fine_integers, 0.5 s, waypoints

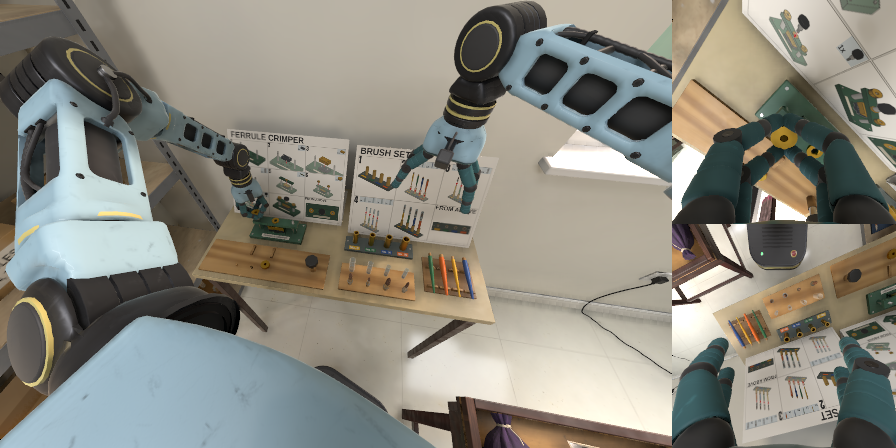R 488 46 368, 0 0 -100, 0 100 0, 112, tips 19 -66 131, 19 66 131, -19 66 131, -19 -66 131. L 409 525 99, 0 0 -100, 90 -43 0, 0, tips 19 6 130, 19 -8 130, -19 -5 131, -19 7 130. Base. Camera 120 41 661, 53 32 -78, 51 -86 0
48753,4577,36842,-4,-31393,29,11170,1857,-6585,13116,1857,6569,13121,-1857,6570,13121,-1857,-6570,13121,40921,52476,9912,26547,16788,-12,0,1924,558,12992,1857,-782,13002,-1857,-549,13050,-1857,657,13048,0,0,0

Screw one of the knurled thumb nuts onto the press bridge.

48714,4591,36858,-2,-31405,32,11170,1857,-6583,13117,1857,6567,13123,-1857,6567,13123,-1857,-6567,13123,40916,52392,8360,22709,21684,-64,0,1823,-295,12590,1857,467,12352,-1857,901,12301,-1857,-802,12278,-7,-5,0
